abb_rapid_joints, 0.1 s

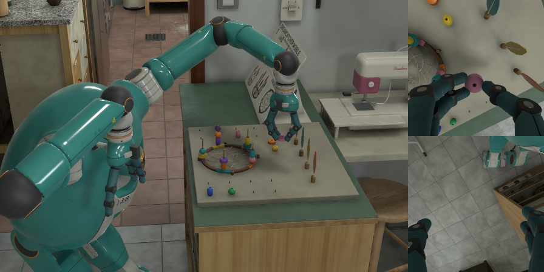R joints 123 98 -49 141 136 -102 -10, 262 -238 1055, 0 0 -100, 0 100 0, 126, tips 0 -75 146, 12 74 147, -12 74 147. L joints 140 86 -109 100 -68 83 26, 508 322 972, 1 -1 -100, 98 -19 1, 18, tips 0 17 145, 12 -20 147, -12 -16 146. Torso joints 391. Base. Camera 854 -1262 1826, -31 82 -47, 94 35 -1
T_ROB_R: MoveAbsJ [123.5,98.2,-49.4,141.5,136.1,-101.6,-9.7], vmax, fine, tool0;
T_ROB_R: g_MoveTo 126.1;
T_ROB_R: Set_thumb [0.0,-74.9,145.6];
T_ROB_R: Set_index [11.5,73.6,146.7];
T_ROB_R: Set_middle [-11.5,73.6,146.7];
T_ROB_L: MoveAbsJ [140.4,86.1,-109.4,99.9,-67.7,83.0,25.8], vmax, fine, tool0;
T_ROB_L: g_MoveTo 17.8;
T_ROB_L: Set_thumb [0.0,16.9,145.4];
T_ROB_L: Set_index [11.5,-19.9,146.9];
T_ROB_L: Set_middle [-11.5,-15.9,146.4];
Set_torso [391.1];
Set_base [0.0,0.0,0.0];

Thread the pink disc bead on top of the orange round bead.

T_ROB_R: MoveAbsJ [123.2,98.1,-49.6,141.6,135.8,-101.4,-9.8], vmax, fine, tool0;
T_ROB_L: MoveAbsJ [141.1,90.5,-108.6,105.6,-68.6,84.7,27.7], vmax, fine, tool0;
T_ROB_L: g_MoveTo 2.7;
T_ROB_L: Set_thumb [0.0,8.8,142.4];
T_ROB_L: Set_index [11.5,-11.8,144.7];
T_ROB_L: Set_middle [-11.5,-10.3,144.5];
Set_torso [392.2];
